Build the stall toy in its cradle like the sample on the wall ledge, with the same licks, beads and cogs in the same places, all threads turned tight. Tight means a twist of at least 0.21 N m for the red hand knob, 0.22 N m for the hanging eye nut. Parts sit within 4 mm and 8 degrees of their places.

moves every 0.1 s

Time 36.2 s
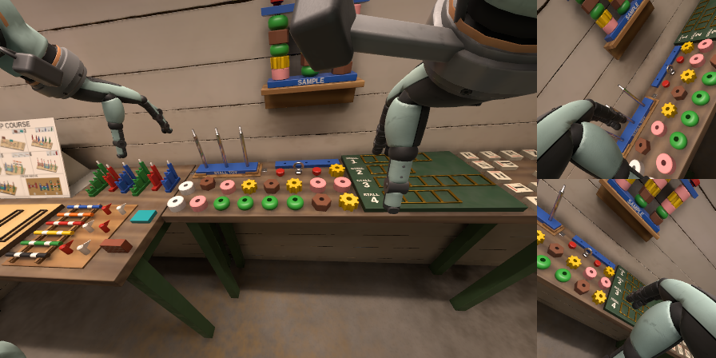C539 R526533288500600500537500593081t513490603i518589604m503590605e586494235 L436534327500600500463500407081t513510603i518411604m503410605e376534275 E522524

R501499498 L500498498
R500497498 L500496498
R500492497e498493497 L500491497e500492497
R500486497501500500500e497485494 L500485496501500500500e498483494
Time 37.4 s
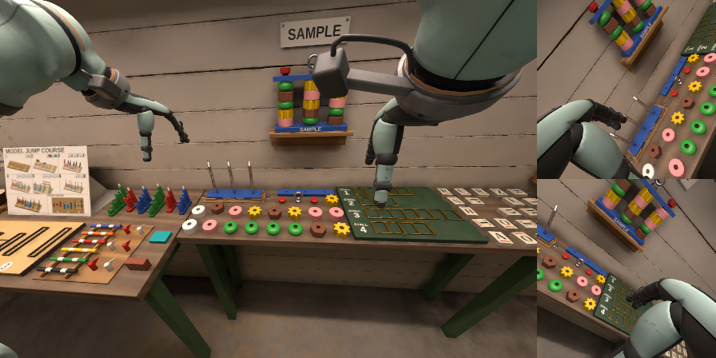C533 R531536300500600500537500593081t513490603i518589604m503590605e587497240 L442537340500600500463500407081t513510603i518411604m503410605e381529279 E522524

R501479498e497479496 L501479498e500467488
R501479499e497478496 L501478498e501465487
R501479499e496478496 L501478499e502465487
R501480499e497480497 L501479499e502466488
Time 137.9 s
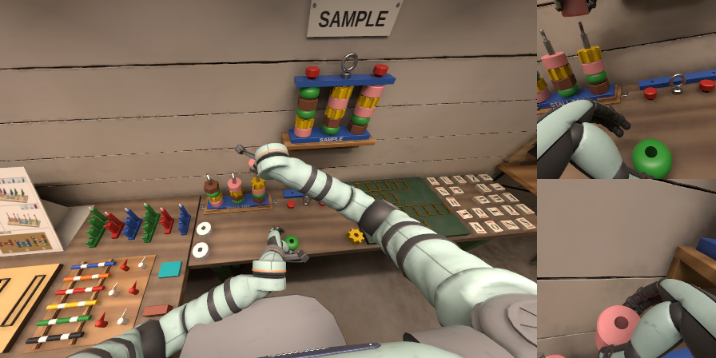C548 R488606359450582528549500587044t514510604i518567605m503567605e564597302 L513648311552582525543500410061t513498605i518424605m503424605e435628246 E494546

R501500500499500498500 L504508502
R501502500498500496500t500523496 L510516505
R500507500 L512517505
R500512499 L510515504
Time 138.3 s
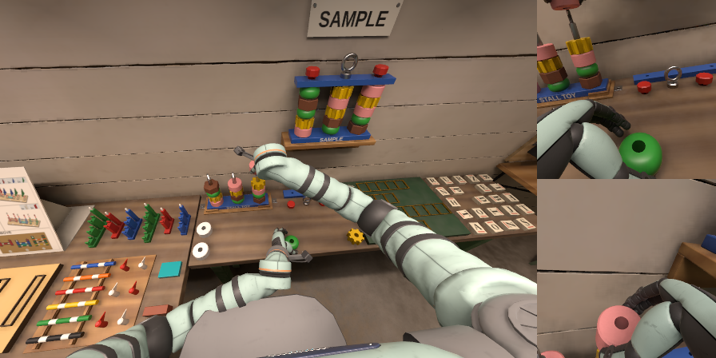C548 R488609360453584527549500587044t513510604i518567605m503567605e563597302 L517655313551582525543500410061t513498605i518424605m503424605e437627248 E494546

R500516499 L505508502
R500518499 L501501500
R500517498 L500499499500500499500
R500516498e504502498 Le498499504
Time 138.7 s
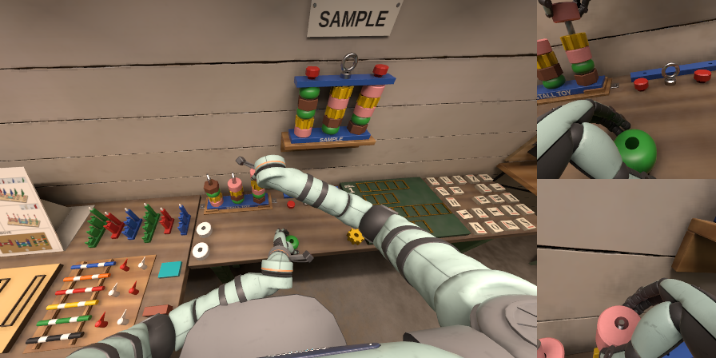C548 R489617360453584527549500587044t513510604i518567605m503567605e564599300 L518656314552582525543500410061t513498605i518424605m503424605e438627248 E494546

R500515499
R500512499
R500506499
hold
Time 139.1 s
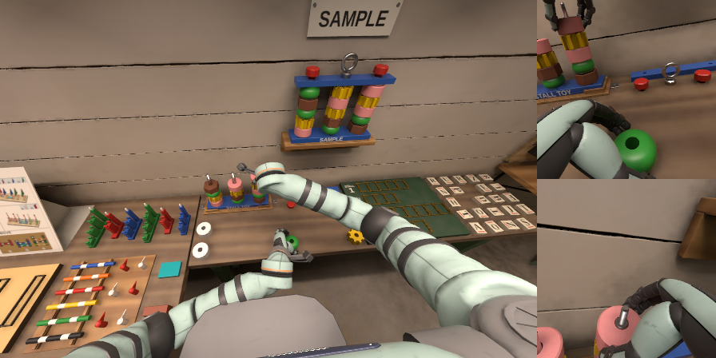C548 R489622360453584527549500587044t513510604i518567605m503567605e565600299 L518656313552582525543500410061t513498605i518424605m503424605e438627249 E494546

hold
hold
Rt501512499i500493499m500495499 Lt500495500i500504500m500505500
Rt500501500i500499500m500499500
Rt500499500i500501500m500501500 Lt500495500i500504500m500505500
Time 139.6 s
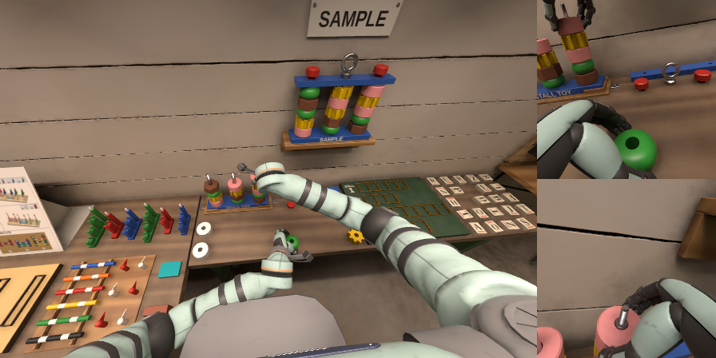C548 R489622360453584527549500587047t513508604i518568605m503568605e565600299 L518656314552582525543500410054t513494605i518427605m503428605e438627249 E494546

Rt500499500i500502500m500502500 Lt500495500i500505500m500505500
Rt500499500i500502500m500502500 Lm500505500
Rt500498500i500503500m500503500 Lt499496500i500505500m500505500
Rt500493500i500508500m500508500 Lt500501500i500505500m500500499
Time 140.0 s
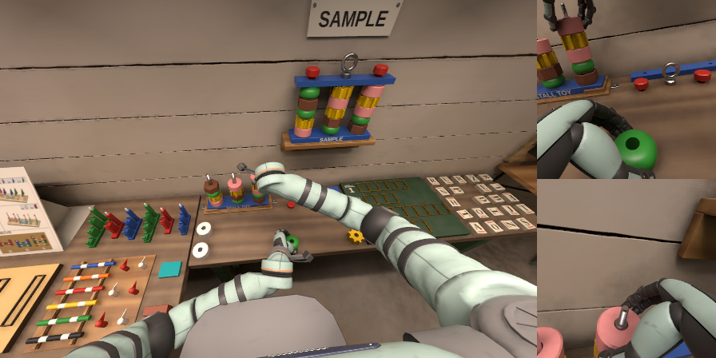C548 R489622360453584527549500587052t512506605i518571605m503571605e565600300 L518656314552582525543500410048t513492605i518432606m503432606e438627249 E494546

Rt500494500 Lt500497500i500502500m500501500
Rt500496500 Lt501487499i500506499m500504499
Rt500499500 Lt501478497i499511498m500507499
Lt501477496i499513498m500508498
Lt501477496i499515498m501509499
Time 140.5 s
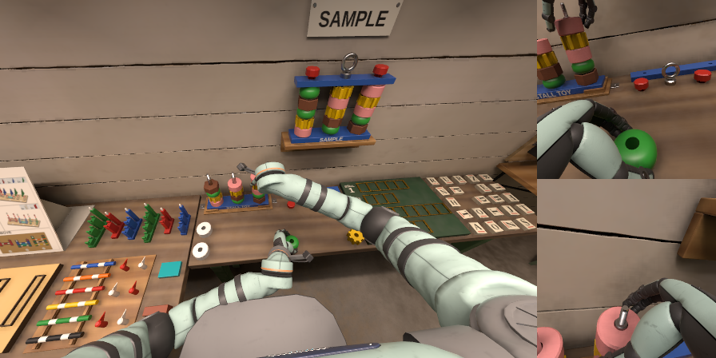C548 R489622360453584527549500587063t512501605i518577605m503577605e565600299 L518656314552582525543500410045t513490604i517433605m503432605e438627249 E494546

hold
R500497499
R501491497 Lm500509498
R502480494
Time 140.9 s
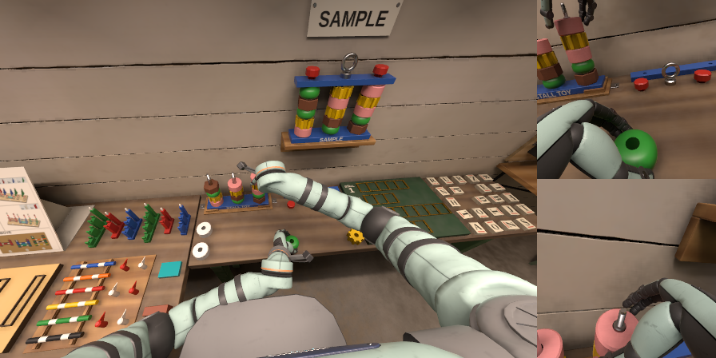C548 R489619359453584527549500587063t512501605i518577605m503577605e565600299 L518656314552582525543500410045t513490605i517433605m503433605e438627249 E494546

R507479490500499500500 L498492500
R513489487500497500500 L496481501500499500500
R522501484500495500500e530501492 L488473505
R532512479500492500500e545501485 L478469512500498500500
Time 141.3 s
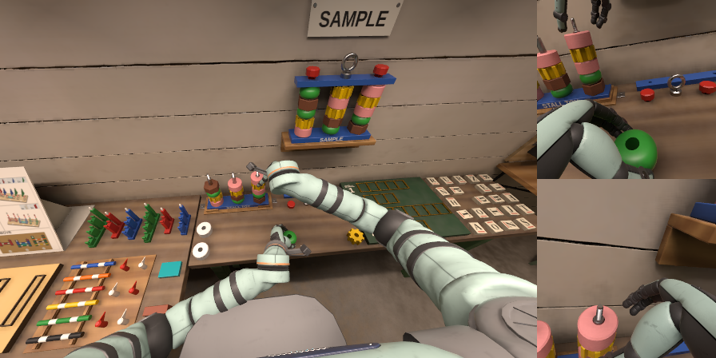C548 R497617353451584524544500590063t512501605i518577605m503577605e572601298 L514648316552582525544500410045t513490605i517433605m503433605e437627249 E494546

R540518476500490500500e555500477 L470468518500496500500
R544519476500489501500e559495471 L465467520500496500500
R547519477500488501500e560488467 L464467520500496500500
R548518478500489500500e557481465 L463468520501496501500e483493515
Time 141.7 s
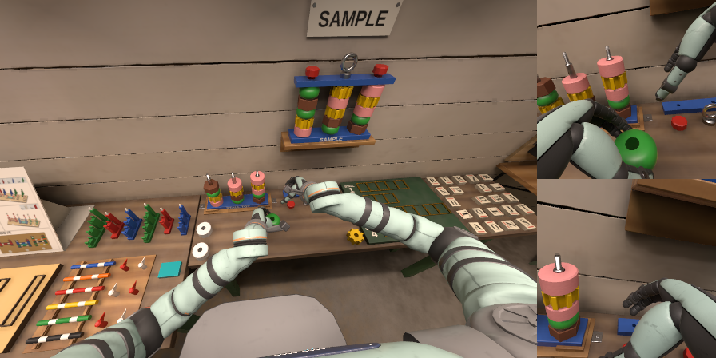C548 R516626343447583516528499596063t512501605i518577605m503577605e597598285 L498634325551582528549499413045t513490605i517433605m503433605e432626251 E494546

R548517480500489500500 L463468520501496501500e479490521
R549516482499489500500 L462468521500496500500e482490518
R549516483499489501500 L462468521500496500500e488492514
R549515483500490501500 L463469521500496500500e492493512
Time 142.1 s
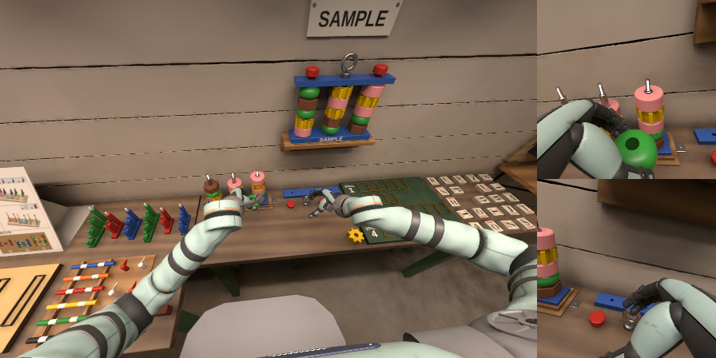C548 R538633335445583507512500599063t512501605i518577605m503577605e618585270 L482620334549582530554499416045t513490605i517433605m503433605e424622259 E494546

R550515482500490501500 L462470521501495500500e497494510
R549515483500489501500 L461471521501495500500e495493511
R549515483499489501500 L459474521500496500500e489490514
R549515484499490500500 L457479522500495501500e484488513
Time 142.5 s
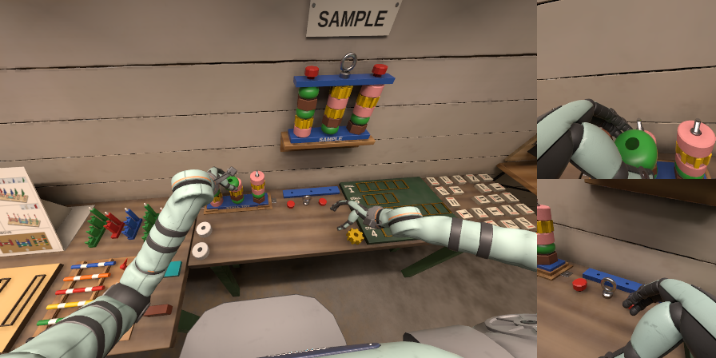C548 R560641328444583498496500600063t512501605i518577605m503577605e627568260 L464609344547582533559499419045t513490605i517433605m503433605e420619264 E494546

R548514484500490500500 L456484523501495501500e482488511
R547513485500490501500 L456491523501495500500e479489507
R541511487500492501500 L462496519500496500500
R531507489500494501500 L471498513500497500500
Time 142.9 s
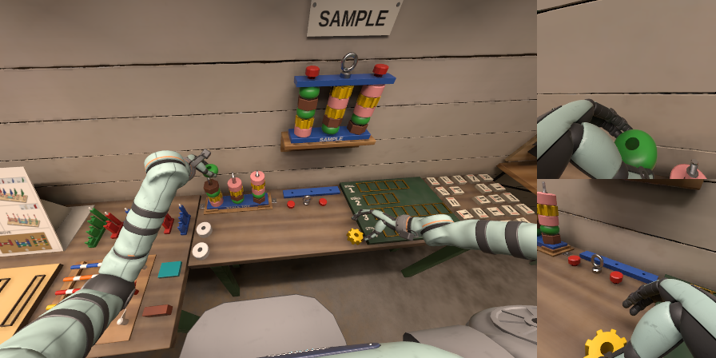C548 R580646322444582491483499599063t512501605i518577605m503577605e629555261 L448606354544582536564499423045t513490605i517433605m503433605e412614267 E494546

R518504491499496500500 L482499507501498500500
R506501495499498500500 L492499502
hold
hold
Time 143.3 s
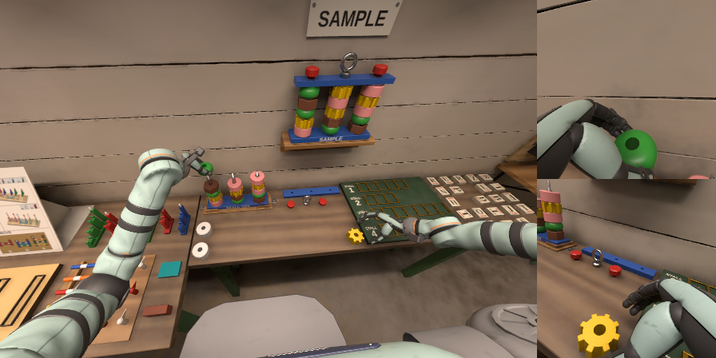C548 R583648320444582489481500598063t512501605i518577605m503577605e628554262 L444606355544582537565500424045t513490605i517433605m503433605e410613267 E494546

hold
hold
R493507498 L499506499
R487516497 L499513499
R486518496 L499517499
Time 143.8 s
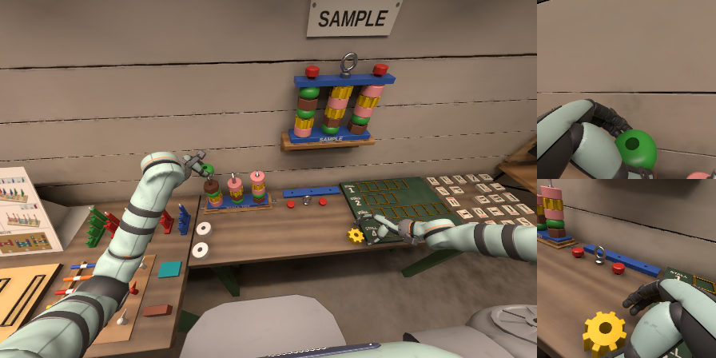C548 R580651320444582489481500598063t512501605i518577605m503577605e628558263 L444609356544582537565500424045t513490605i517433605m503433605e410614266 E494546

R488515497 L499519499
R492509498 L499519498
L499518498
L499516499e497502494
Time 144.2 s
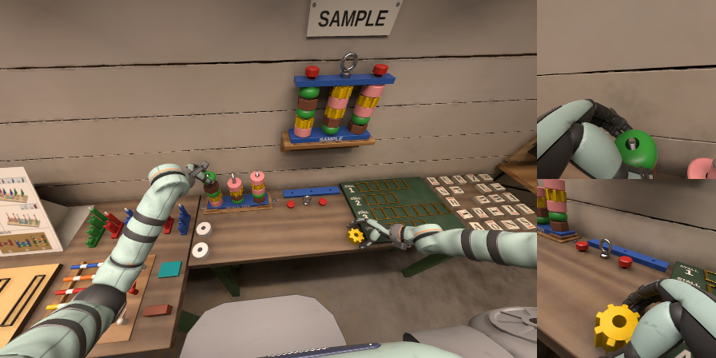C548 R577656320444582489481500598063t512501605i518577605m503577605e627563263 L444618355544582537565500424045t513490605i517433605m503433605e409616262 E494546

L499514499e497501495
L499508499e498501497
hold
hold
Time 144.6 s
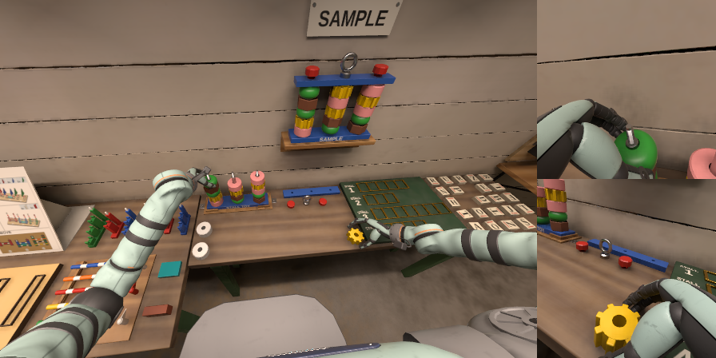C548 R577656320444582489481500598063t512501605i518577605m503577605e627563263 L444622356544582537565500424045t513490605i517433605m503433605e408616260 E494546

hold
Rt500505500i500495500m500495500 Lt500488499i500507499m501504499
Lt501500500i500501500m500501500
Ri500495500m500495500 Lt500501500i500499500m500499500
Rt500504500i500495500m500495500 Lt500501500i500498500m500498500
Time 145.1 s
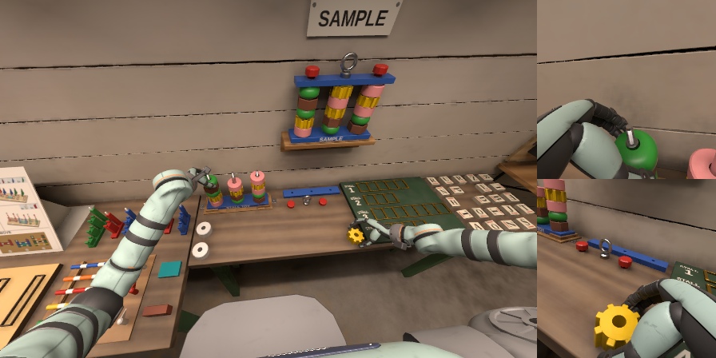C548 R577656320444582489481500598054t513505605i518572605m503572605e627563263 L444622356544582537565500424048t513493605i518432605m503432605e408616260 E494546

Rt500504500i500495500m500495500 Lt500501500i500498500m500498500
Rt500504500i500499500m500495500 Lt500502500i500497500m500497500
Rt500499500m500495500 Lt500506500i500493500m500493500
Rm500495500 Lt500504500i500494500m500494500
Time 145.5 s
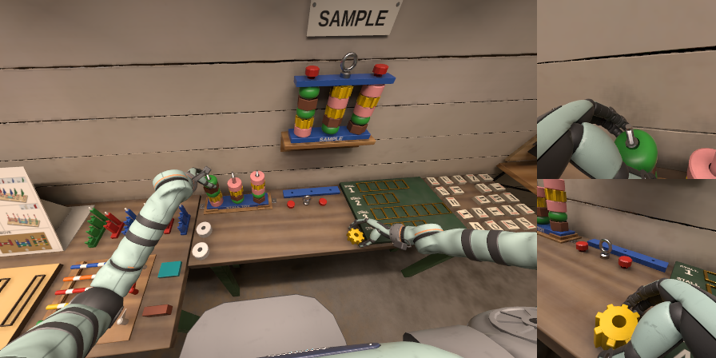C548 R577656320444582489481500598050t512506605i518571605m503566605e627563263 L444622356544582537565500424057t513496605i518426606m503426605e408616260 E494546

Rm500495500
Rm500495500 Lm501499500
Rm500494500
Rt500506500i500497500m500499499
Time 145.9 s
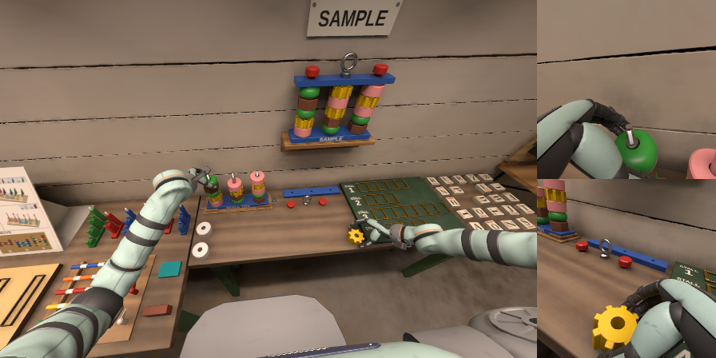C548 R577656320444582489481500598049t512504604i518570605m503561606e627563263 L444622356544582537565500424060t513497605i518424606m504424605e408616260 E494546

Rt501515499i499492499m500497498
Rt501524498i499487499m500495498
R497492499500501500500t501523497i499487498m501493498 L498493497
R493481500501502500500t501523497i500485498m501491498 L497483494
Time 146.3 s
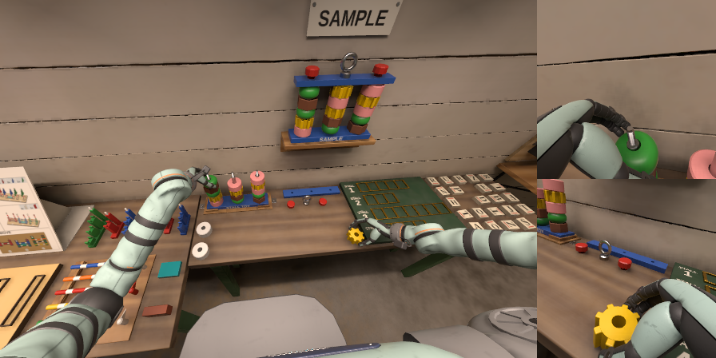C548 R576654320444582489482500598045t513508605i518569605m503562605e628562263 L444620355544582537565500424060t513497605i518424606m504424605e408616260 E494546

R483473503501504500500i500484498 L495479492
R469472506500507500500 L492480491500501500500
R458473508500510500500i499485498 L485485488500503500500
R454472509500511500500e499537481 L475490483500505500500
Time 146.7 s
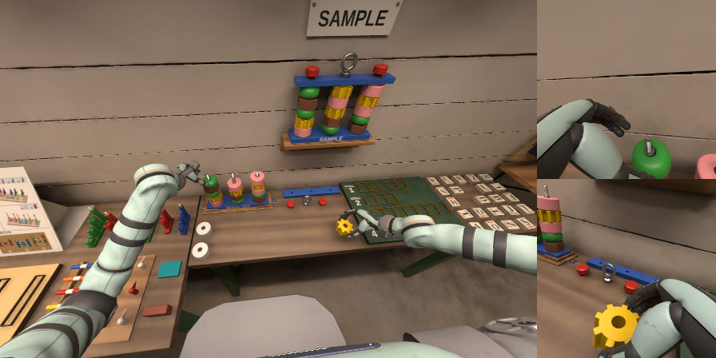C548 R562643323443582496493501600045t512508605i518568605m504561605e629565256 L439613351545582536562500422060t513497605i518424606m504424605e405615260 E494546

R454471510500512500500e494538492 L467491479500508500500
R453471512501512500500 L463491476500509500500
R453472513501512500500 L461492476500509500500
R453473513501512500500 L463492477500509500500
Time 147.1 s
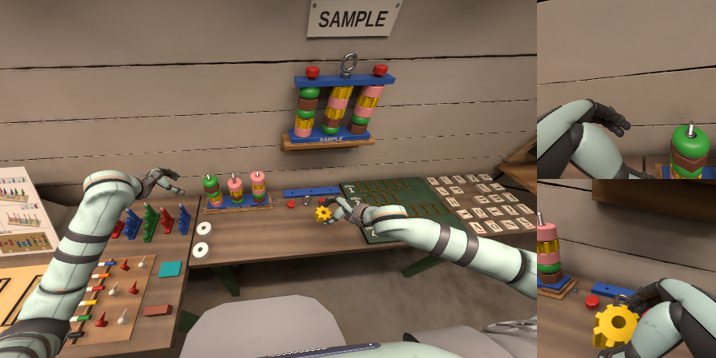C548 R542631329443582506511500599045t513508605i518568605m504561605e624583257 L424610341549582530551500414061t513497605i518424606m504424605e392611248 E494546

R453473512501512500500 L470492481500508500500
R453474511500512499500 L478493485500505500500
R453474512500512499500 L487495490500503500500
R453474512501512500500e446529541
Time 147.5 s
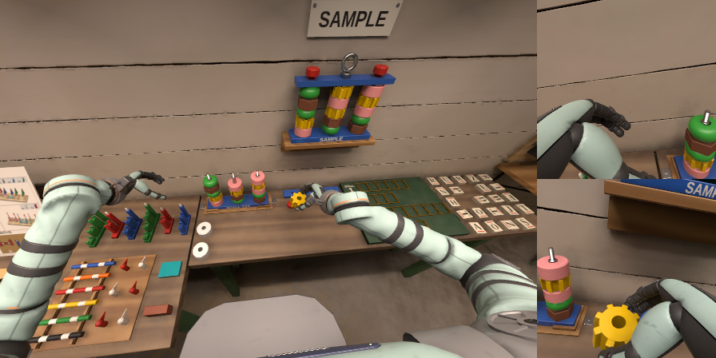C548 R521620335445582516529500596045t513508605i518568605m504561605e607600272 L416608335551582526545500411061t513497605i518424606m504424605e384607240 E494546

R453475513501512500500e440523540 L499499499
R453477513500512499500e434518536 L500499499
R453479514500512499500e429513530
R452480515501513500500e428507524
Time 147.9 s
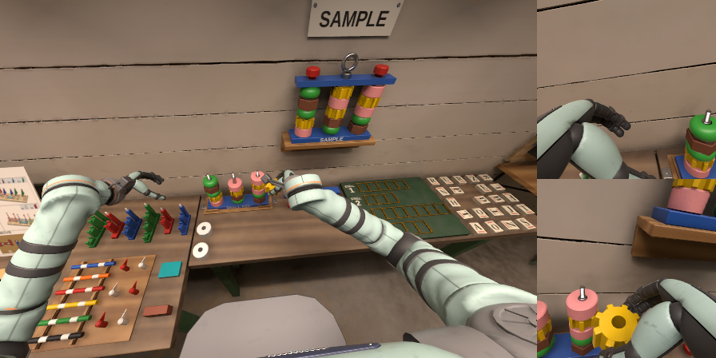C548 R500611342449582526546500589045t513508605i518568605m504561605e579609287 L416608335551582526545500411061t513497605i518424606m504424605e384607239 E494546

R451483516501513500500e430500520
R451487518500512500500e434492516
R452491520500512500500e439486513
R455495521501512500500e445480511
